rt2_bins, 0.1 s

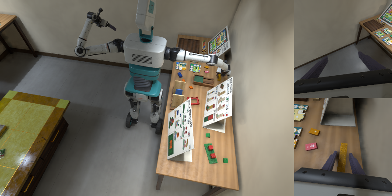R 370 -743 26, 53 -4 -85, -8 -100 0, 50. L 295 419 451, 65 -20 -73, -27 -96 1, 128. Base. Camera -1132 -301 1391, 59 14 -80, 24 -97 0

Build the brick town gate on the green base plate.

0 128 128 126 128 128 128 156 128 128 128 128 128 128 0 128 128 128
